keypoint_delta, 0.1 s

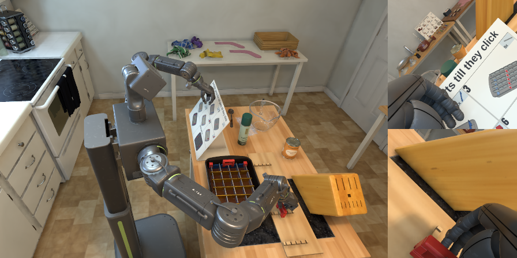R 404 899 574, -5 100 -1, 99 5 16, 9, tips 13 29 104, 20 50 105, 5 51 105, -8 34 48, -18 34 43. L 94 721 1086, 6 100 -1, -99 6 11, 9, tips 13 -29 104, 20 -50 106, 5 -50 105, -8 -33 55, -18 -33 50. Base. Camera 1894, 2 64 77, 100 -3 0

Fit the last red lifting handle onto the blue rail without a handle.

R487467499508500500489499501t501517493i498492497m499492497r499501499l500500499 L500500500495500500504499499t500501500m500500500r500500500l500500499 B500500500
